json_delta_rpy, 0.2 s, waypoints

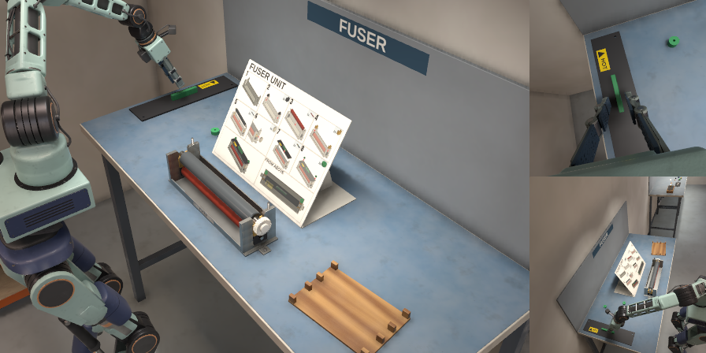R 579 354 82, 42 1 -91, 1 -100 0, 34. Base. Camera -201 -1255 1013, 46 65 -61, 81 -59 -2

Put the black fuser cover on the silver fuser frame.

{"arm": {"position": {"x": 3.6, "y": -0.2, "z": -7.0}, "rotation": {"roll": 0.1, "pitch": 0.0, "yaw": 0.0}}, "base": {"forward": 0.1, "left": 0.0, "turn_left": 0.0}}
